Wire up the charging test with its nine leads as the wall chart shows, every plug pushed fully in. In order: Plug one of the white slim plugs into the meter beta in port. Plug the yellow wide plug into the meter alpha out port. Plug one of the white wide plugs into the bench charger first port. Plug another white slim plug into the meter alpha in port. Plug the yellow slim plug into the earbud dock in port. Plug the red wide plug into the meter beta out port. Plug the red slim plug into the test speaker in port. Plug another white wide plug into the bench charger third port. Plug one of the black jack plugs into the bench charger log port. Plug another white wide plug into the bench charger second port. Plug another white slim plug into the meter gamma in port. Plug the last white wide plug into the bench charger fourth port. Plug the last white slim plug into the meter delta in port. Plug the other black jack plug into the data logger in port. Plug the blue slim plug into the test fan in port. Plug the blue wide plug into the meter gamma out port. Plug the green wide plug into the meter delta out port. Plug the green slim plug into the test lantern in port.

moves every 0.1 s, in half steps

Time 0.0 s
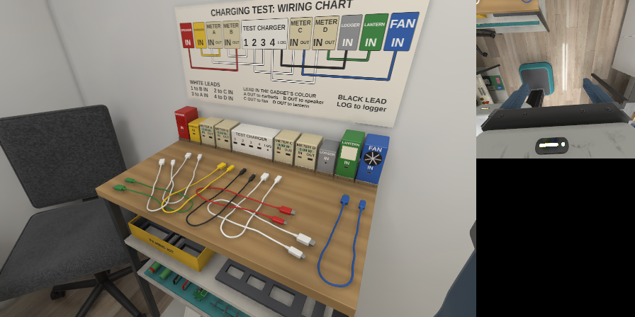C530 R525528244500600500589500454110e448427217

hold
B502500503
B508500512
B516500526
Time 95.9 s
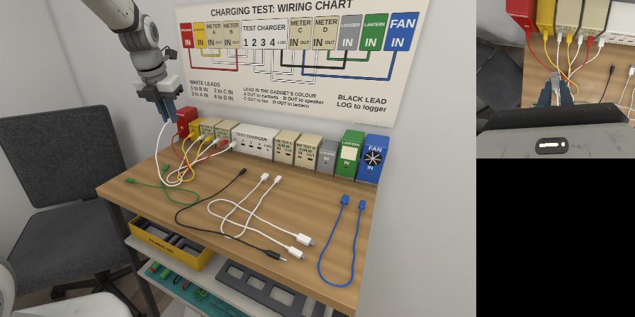C530 R449560412508597524595500469016e433458317

R598484477500512500500
R601500480500512500500
R600516483499512498500
R599530488499512498500
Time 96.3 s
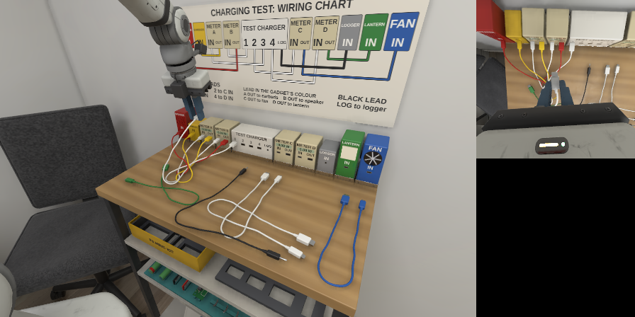C530 R471558407510597523592500460016e440458316

R594544491500512500500
R589552496500510500500
R579562503502508499500
R571570508501508497500
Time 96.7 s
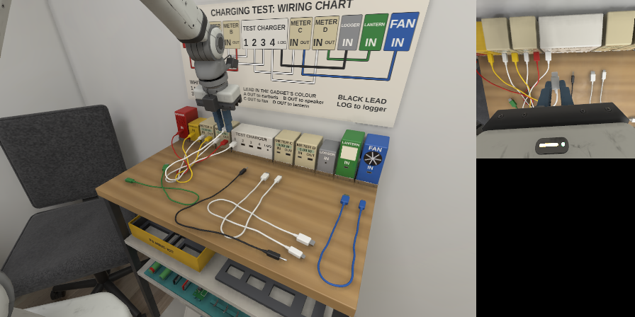C530 R490569406511597522589500454016e449464322

R558572514
R546568517500504500500
R531558516
R522548517
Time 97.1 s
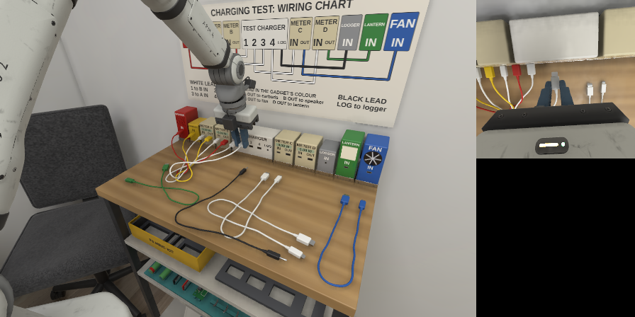C530 R499582409512597522587500451016e457471330

R513534513
R508524509
R503510505
hold
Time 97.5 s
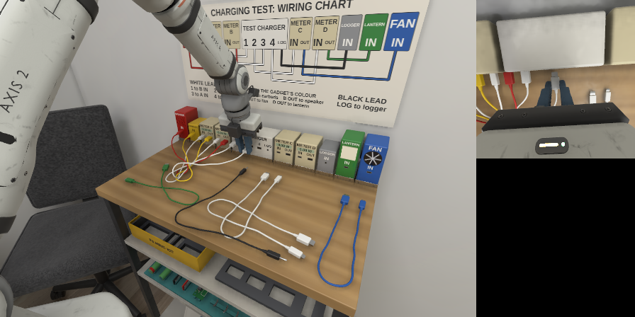C530 R501588411512597522587500451016e459475334

hold
hold
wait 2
R504498502
R508498505
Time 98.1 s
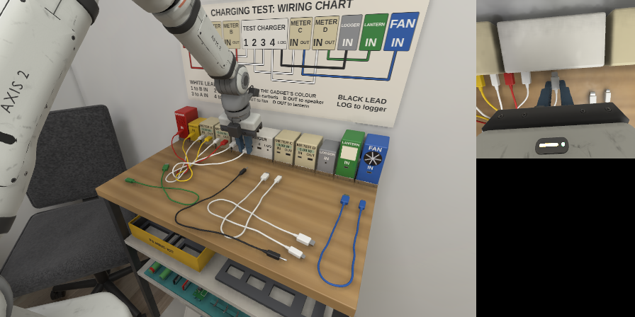C530 R502588412512597522587500451016e459475334

R509498506
R506498510
R506498510
R506500510
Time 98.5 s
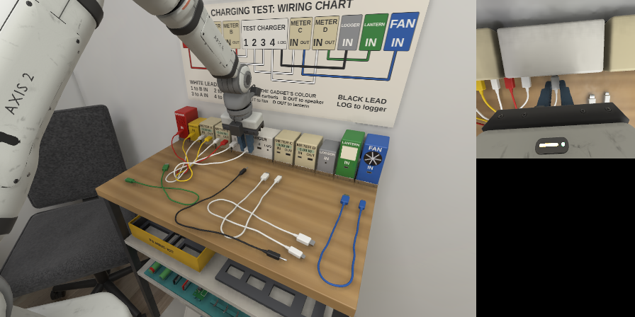C530 R503587413512597521587500451016e460476335

R507500512
R508500514
R511500514
R511500514
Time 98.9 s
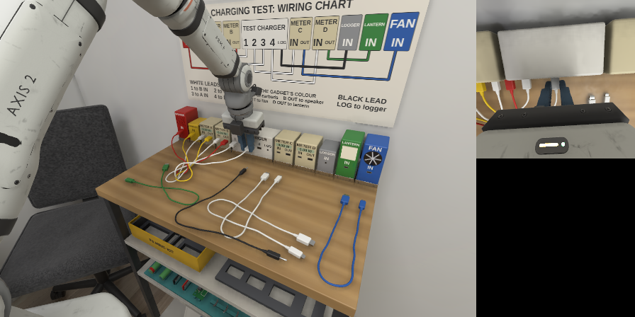C530 R503587414511597521587500451016e460477336

hold
R506500506
R504500502
R502500499
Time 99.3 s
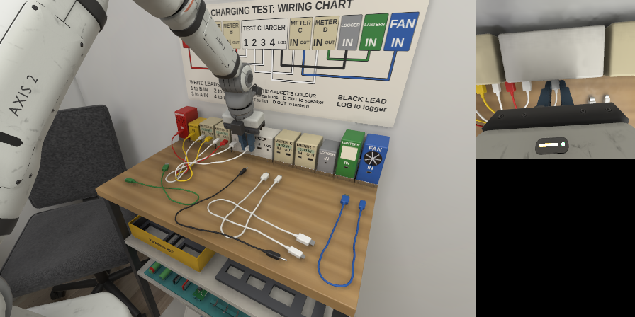C530 R504588415512597521587500451016e460478336

R501500497
hold
hold
R501500497499502498510
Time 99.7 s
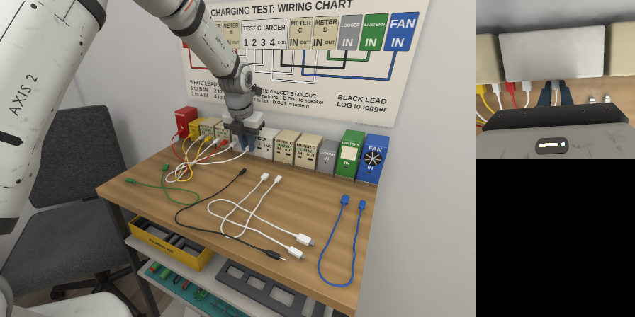C530 R504588415512597522587500451016e460477336

R501500497499502498504
hold
hold
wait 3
R498490497
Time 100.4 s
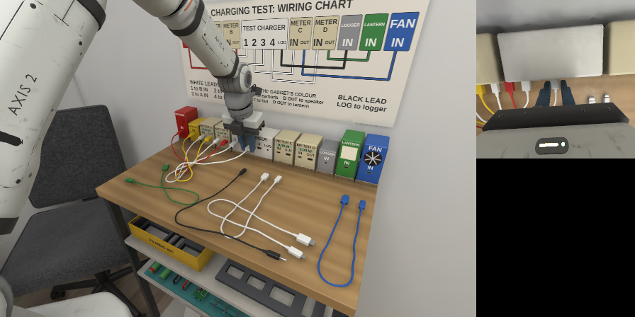C530 R504588414513597522587499450020e460477336

R496478493
R493464488
R491462485501500502510
R490470476
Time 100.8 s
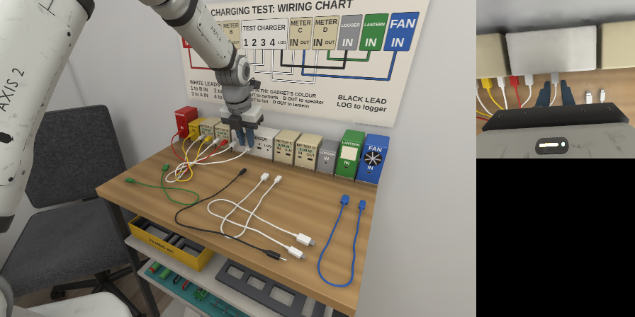C530 R502582412513597522587500450020e458473332

R491486466500502500500
R487494452
R484498440500504500500
R483502438500504500500
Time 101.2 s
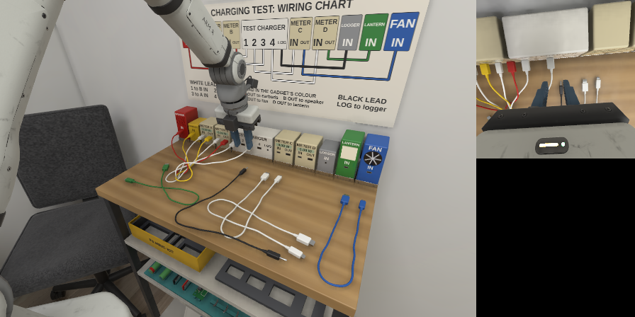C530 R500580403513597522586500449030e455468326

R487510449500504500500
R491520470
R495526484
R499522494
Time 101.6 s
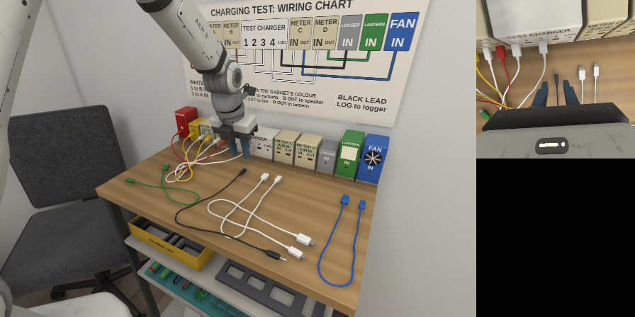C530 R498583396514597522585500447030e455466323

R499516498
R500508500
hold
hold
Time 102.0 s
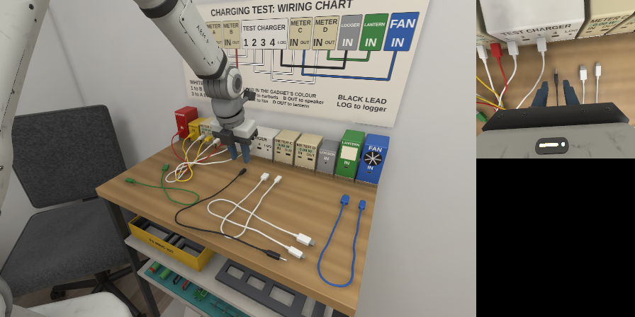C530 R498585396514597522585500447030e455466324

hold
R500512500
R500526500500502500500
R500538500
R500536500500502500500
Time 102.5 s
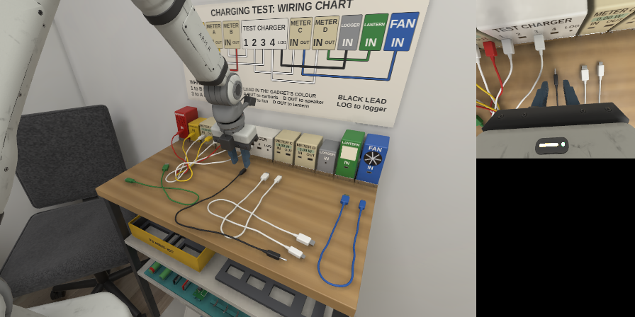C530 R498590396514597522585500447030e456468326

R500532500
R500526500
R500520500
R500514500
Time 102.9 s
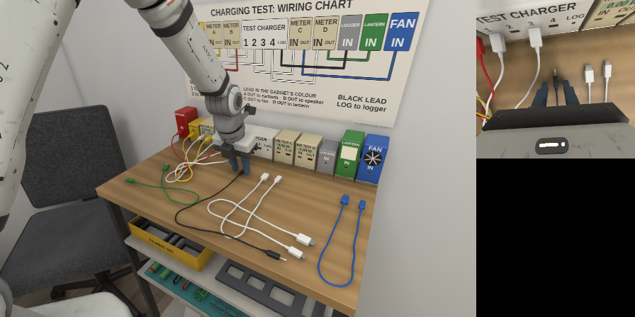C530 R498596396514597521584500446030e458471329

R500510500
hold
R500502500
hold
hold
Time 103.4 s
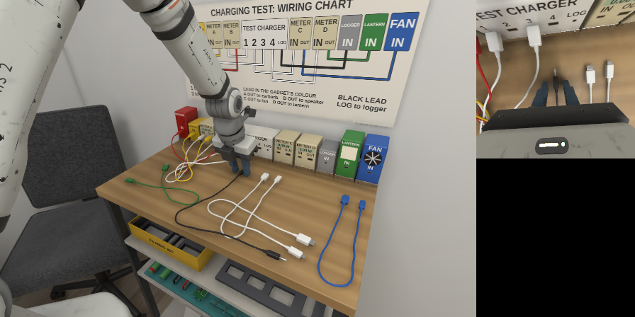C530 R498597396514597521584500446030e458471329

R500502500500502500470
hold
R498502501500500500500
hold
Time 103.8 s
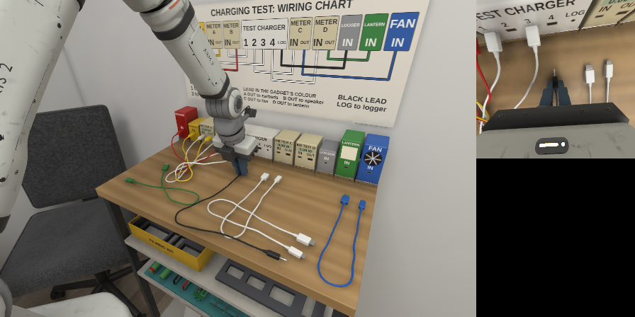C530 R498597396514597521584500446009e458471329

hold
hold
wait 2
R500488500
R500470500
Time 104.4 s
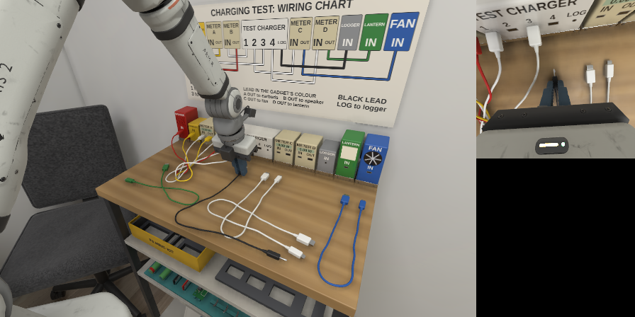C530 R497596396514597521584500446009e458471329

R500442500
R504424500
R519430505500498500500
R536452508500496500500
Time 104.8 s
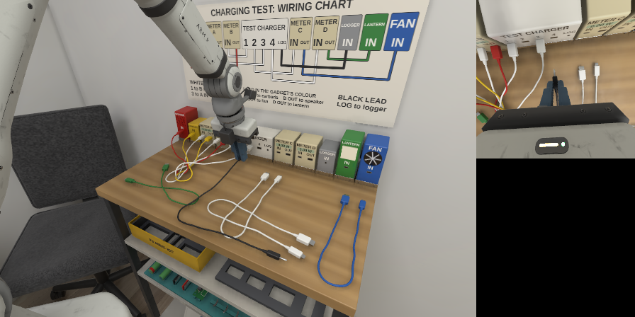C530 R499583396514597522584500446009e455466323

R555486517498494501500
R566508523500494500500
R558528525500494500500
R540534522
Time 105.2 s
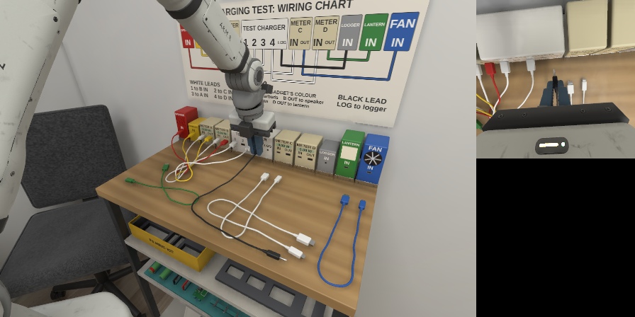C530 R510584400513597522587500450009e462471326

R520528518
R510518513
hold
hold
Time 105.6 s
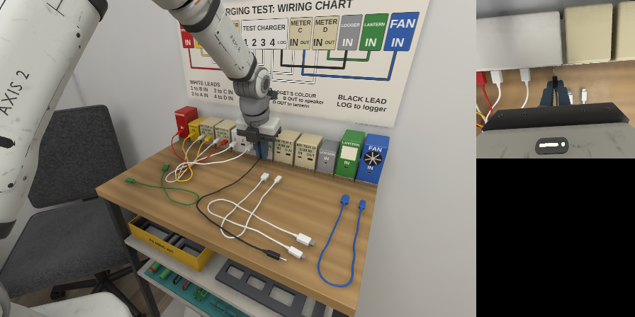C530 R513588403513597522587500450009e464474330

R500500500
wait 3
R501498502
R503498505
R505498509
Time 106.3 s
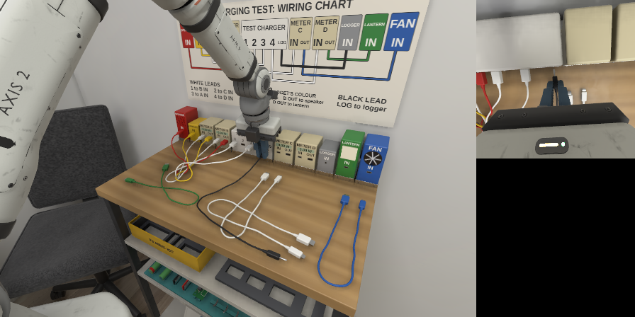C530 R514588403513597522587500450009e464475330

R505498509
R505500509
R506500510
R506500510
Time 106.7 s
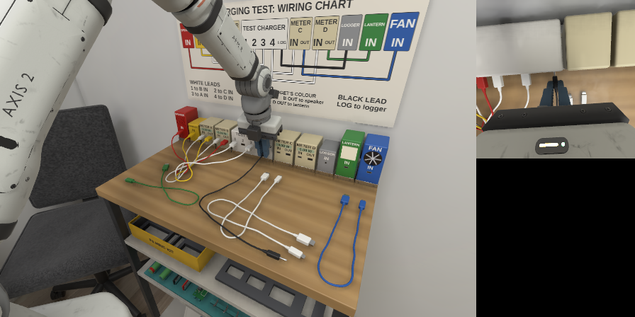C530 R514588405513597522587500450009e465476331

R507500512
R507500512
R507500512
R509500515
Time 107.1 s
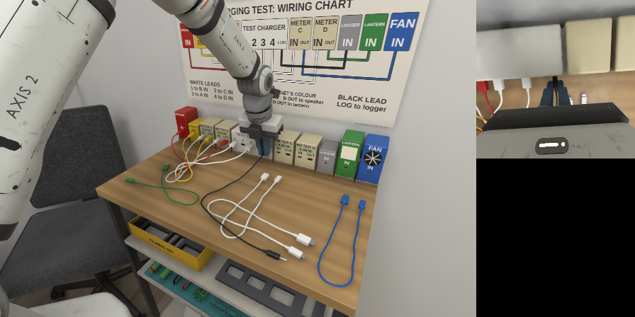C530 R515587406512597521587500450009e466477332

R511500517
R511500517
hold
R504500507
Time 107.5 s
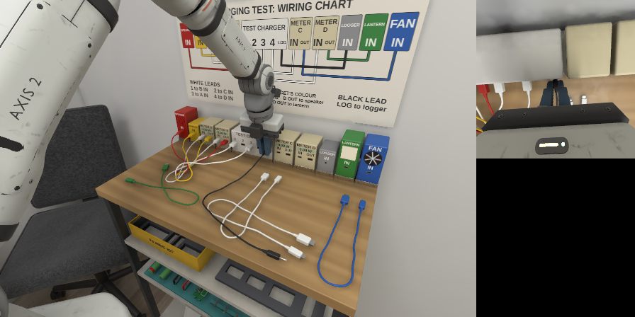C530 R516587407512597521587500450009e466478333

R502500503
R500500500
hold
hold
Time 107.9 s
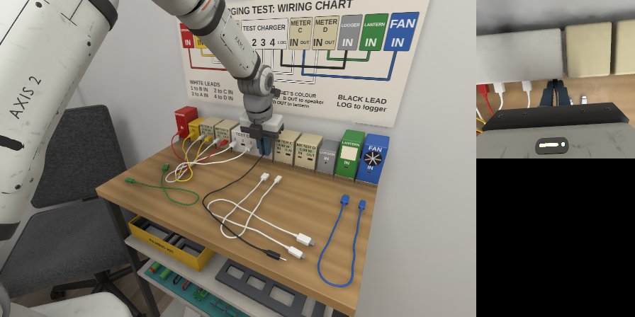C530 R516588407513597522587500450009e466477332

R500500500500500500510
R500500500500500500504
hold
hold
hold
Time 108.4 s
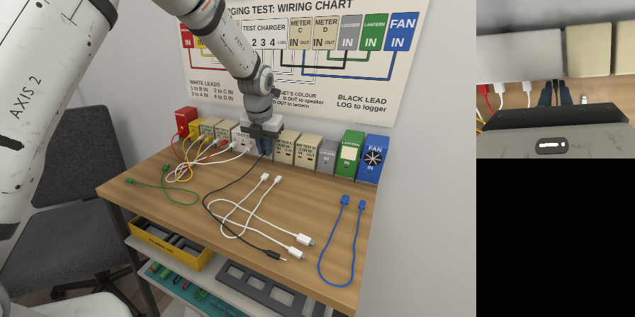C530 R516588407513597522587500450014e466477332

hold
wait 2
R497486495
R496472490
R492462484
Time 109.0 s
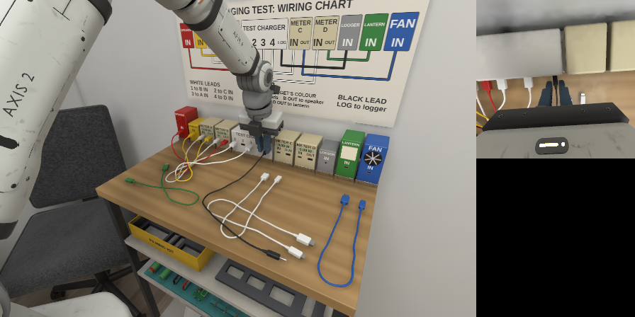C530 R515585406513597522587500450013e465475331

R494462478500500500517
R493474462
R495488447
R494500433
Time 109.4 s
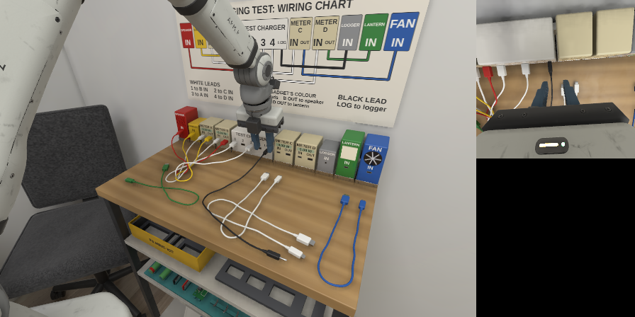C530 R514580397513597522587500450030e462470325

R494504433500498500500
R496514448
R499524468
R500528488
